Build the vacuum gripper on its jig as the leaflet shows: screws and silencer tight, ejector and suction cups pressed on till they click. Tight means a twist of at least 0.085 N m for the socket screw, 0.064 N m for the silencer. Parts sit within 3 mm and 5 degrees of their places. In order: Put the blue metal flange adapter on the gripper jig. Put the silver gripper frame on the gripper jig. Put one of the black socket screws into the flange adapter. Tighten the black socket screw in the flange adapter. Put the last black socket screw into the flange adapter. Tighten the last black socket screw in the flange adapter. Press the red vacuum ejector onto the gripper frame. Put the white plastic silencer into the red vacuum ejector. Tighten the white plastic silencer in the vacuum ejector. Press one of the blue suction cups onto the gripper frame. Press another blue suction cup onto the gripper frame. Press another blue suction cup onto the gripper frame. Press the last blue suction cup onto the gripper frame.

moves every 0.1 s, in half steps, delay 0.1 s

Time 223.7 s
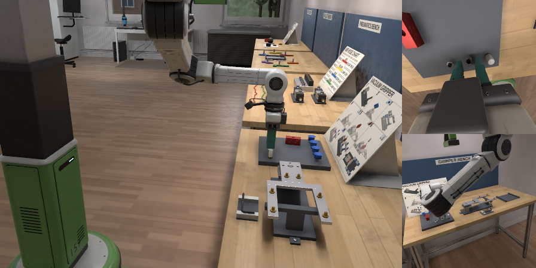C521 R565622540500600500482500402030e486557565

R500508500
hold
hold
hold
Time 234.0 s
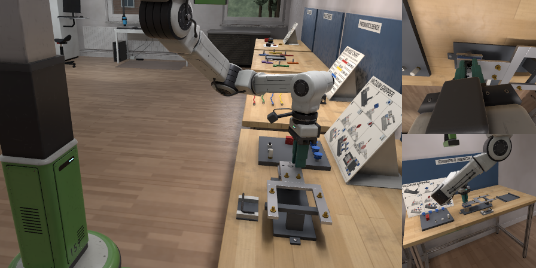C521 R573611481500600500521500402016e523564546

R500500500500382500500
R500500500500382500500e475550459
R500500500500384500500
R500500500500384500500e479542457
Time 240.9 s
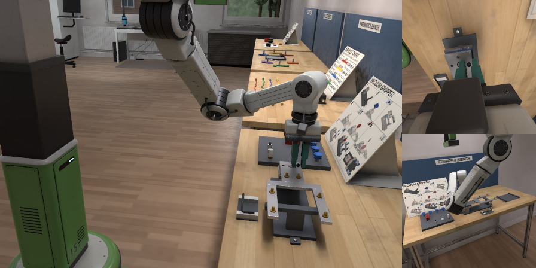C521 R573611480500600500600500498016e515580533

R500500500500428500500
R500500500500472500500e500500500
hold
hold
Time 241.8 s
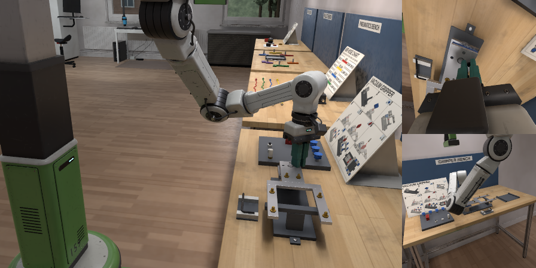C521 R573611481500600500593500537009e514581532

R500500500500616500500
R500500500500618500500e529444546
R500500500501620498500
R500500500501620498500
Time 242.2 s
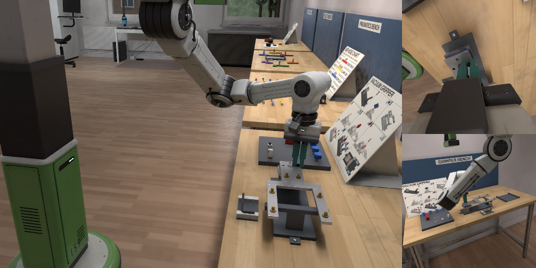C521 R573611481500600500589500455009e519571541

R500500500500620500500e529442531
R500500500500620500500
R500500500501620498500
R501500498501620498500e530444521
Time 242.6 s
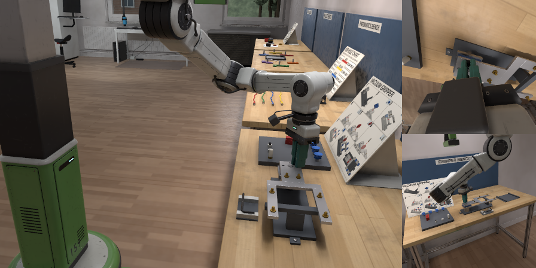C521 R573611481500600499532499405009e525560548

R501500498500618500500
R501500498500616500500
R501500498501618498500
R501500498501618498500e525448508
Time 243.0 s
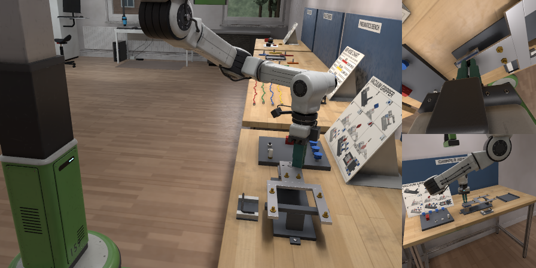C521 R573611481500600500438500421009e531549552

R501500498500618500500
R501500498500618500500
R501500498498618499500
R501500498498618499500e520456502
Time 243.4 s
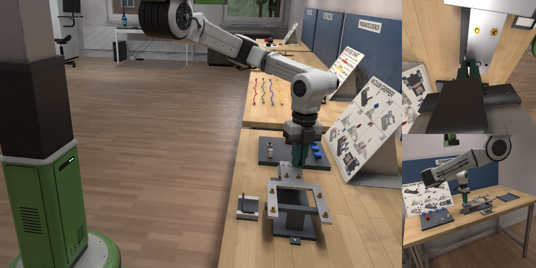C521 R573611481500600500400500497009e535539553

R501500498500618500500
R501500498501618498500
R501500498498616499500
R501500498498616499500e514466496
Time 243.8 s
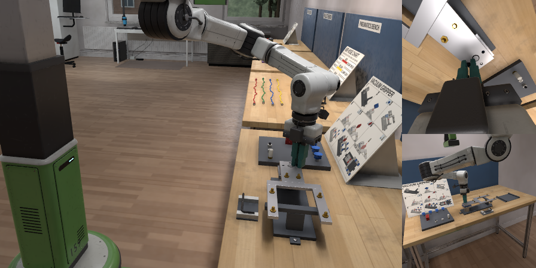C521 R573611481500600500434500575009e539530552

R500500500498618499500
R500500500500618500500
R501500498500616500500
R501500498500608500514
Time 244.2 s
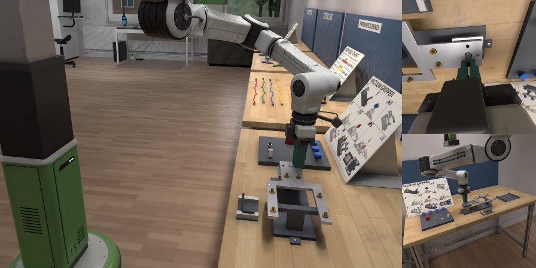C521 R573611481500600500515500599009e542523552

R501500498498570499507
R500500500498528499500
hold
R500498500500494500500
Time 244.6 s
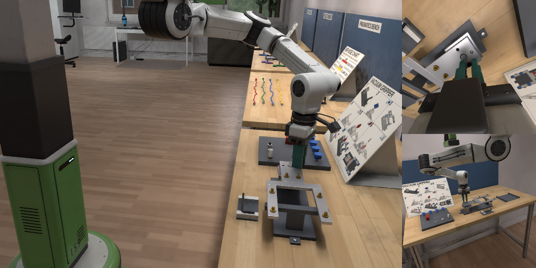C521 R573612481500600500555500584016e544521551

R500498500500454500500
R500498500500410500500
R498500499500388500500
R500500500500384500500
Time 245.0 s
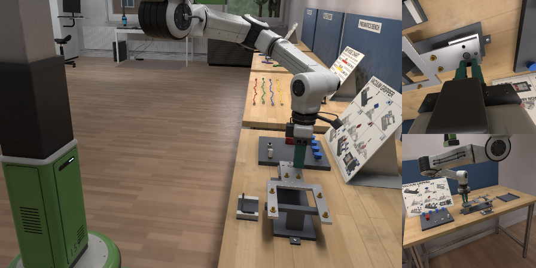C521 R573611481500600500514500599016e542523552

R500500500502382501500
R500500500502382501500
R500500500500382500500e485534502
R499500502500382500500
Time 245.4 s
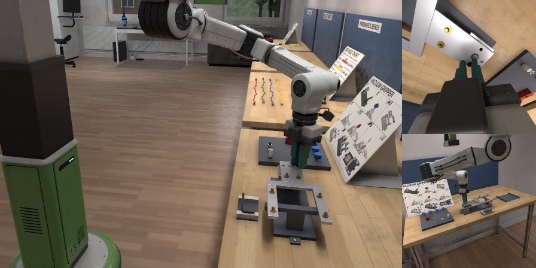C521 R573611481500600500433500574016e539531553

R500498500500382500500
R498500499500382500500
R498500499500382500500e483538495
R500500500502382501500
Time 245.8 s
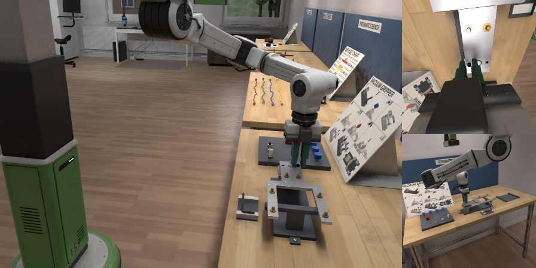C521 R573611481500600499400500495016e535540553

R500500500502384501500
R500500500500384500500
R500498500500382500500
R500500500500382500500e478546486
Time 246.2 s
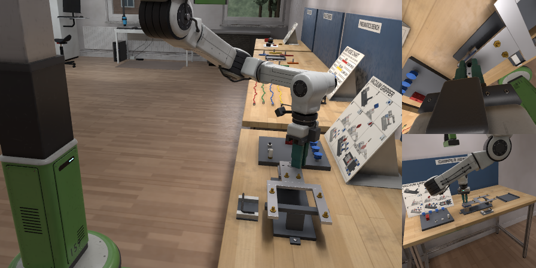C521 R573611481500600499439499420016e530549551

R498500499500382500500
R500500500500382500500
R500500500500382500500
R500500500502384501500e480550472
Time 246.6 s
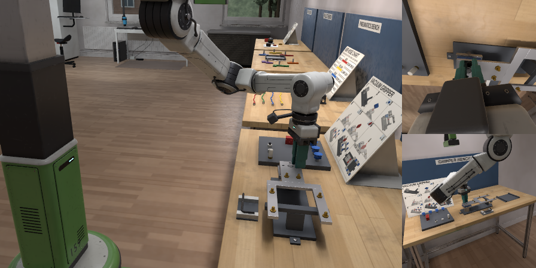C521 R573611481500600499523499403016e524561548

R500500500502384501500
R500500500500382500500
R498498499500382500500e473552461
R500500500500382500500
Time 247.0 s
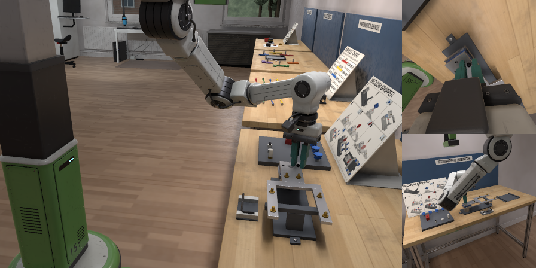C521 R573611481500600499589500455016e519572540

R500500500501382498500e479544455
R498500499502388501484e487526470
R500500500500428500500
R500500500500472500500e498502499
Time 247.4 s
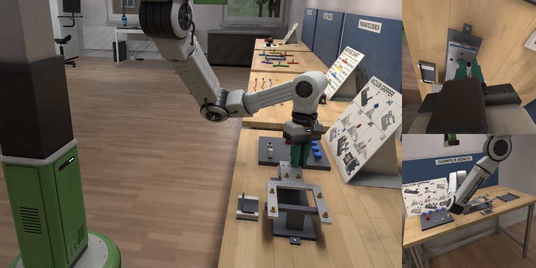C521 R573611481500600500594501535016e514581532

hold
hold
hold
hold
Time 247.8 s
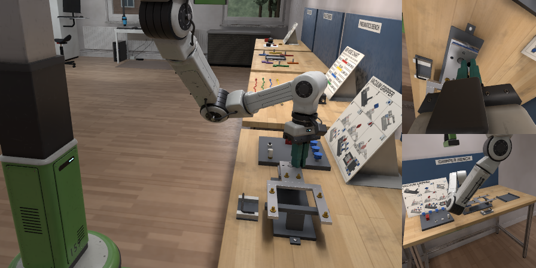C521 R573611481500600500591500540009e514581532

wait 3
R500500500501548498500
R500500500501598498500e521458543
R500500500500616500500
R500500500500618500500e529444546
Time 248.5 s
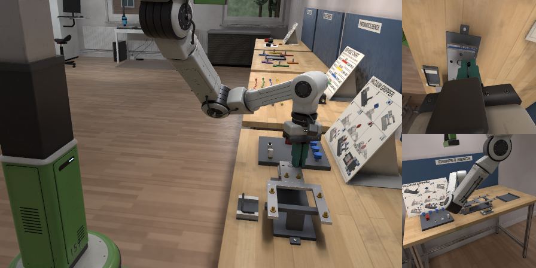C521 R573611481500600500600500507008e516577536

R500500500500618500500
R500500500500618500500
R500500500501618498500e530442532
R500500500501618498500
